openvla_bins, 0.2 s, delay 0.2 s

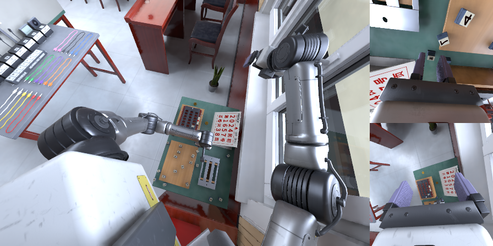R 286 -212 470, 5 -22 97, 91 40 5, 94. L 116 151 824, 0 37 93, -94 -31 13, 28. Base. Head 57 68. Camera 874, 0 -37 -93

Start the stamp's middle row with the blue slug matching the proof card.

128 128 128 128 128 128 255 128 131 135 128 128 129 77 128 128 128 128 128
